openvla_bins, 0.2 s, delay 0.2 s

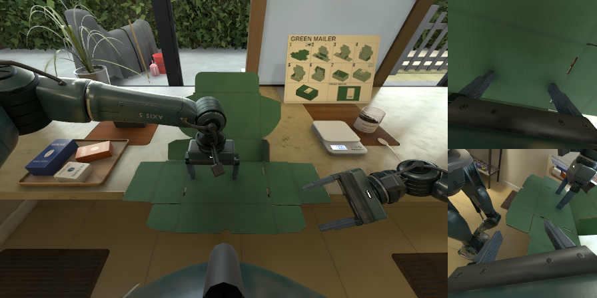R 220 139 425, -89 38 25, -32 -92 24, 85. L -30 75 517, 0 69 72, -100 -1 1, 110. Base. Head 0 42. Camera 1336, 0 -74 -67

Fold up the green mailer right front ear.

104 128 128 130 131 131 196 128 128 128 128 128 128 255 128 128 128 128 128
